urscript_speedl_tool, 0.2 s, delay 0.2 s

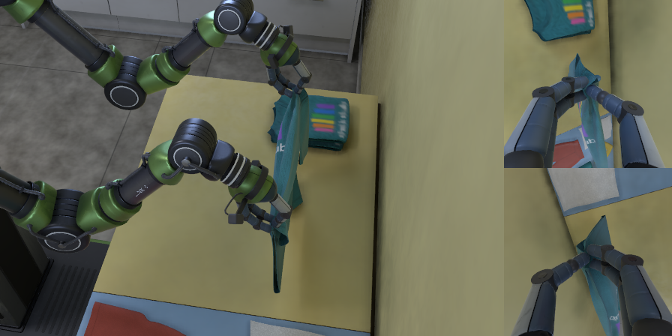R 42 935 630, 36 93 -6, -88 36 30, 0, tips 0 -6 141, 12 7 144, -12 7 144. L 102 935 1003, 35 93 -6, 85 -35 -39, 0, tips 0 6 142, 12 -8 144, -12 -8 144. Base. Camera 1994, 0 77 63, 100 0 0

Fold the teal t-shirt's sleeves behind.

speedl(in_tool([0.010, 0.066, 0.026, 0.05, 0.03, -0.01]), a=5) # right
rq_move(255) # right
set_thumb([0.000, 0.000, 0.000]) # right
set_index([0.000, 0.000, 0.000]) # right
set_middle([0.000, 0.000, 0.000]) # right
speedl(in_tool([-0.016, -0.065, 0.029, -0.04, 0.02, 0.00]), a=5) # left
rq_move(255) # left
set_thumb([0.000, 0.000, 0.000]) # left
set_index([0.000, 0.000, 0.000]) # left
set_middle([0.000, 0.000, 0.000]) # left
set_base([0.000, 0.000, 0.00])
